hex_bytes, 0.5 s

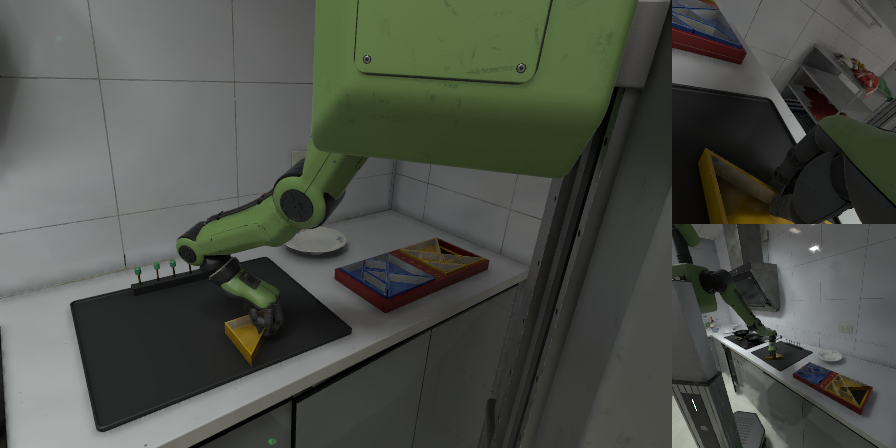R -120 521 726, 8 100 1, 98 -8 -17, 0, tips 15 41 124, 24 53 126, 7 54 125, -10 41 61. Base. Camera 550, 2 36 93, 100 -6 0

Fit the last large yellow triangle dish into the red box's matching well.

80F81069377D7E47FBFF08008008008008008008008008008008187BC800800800
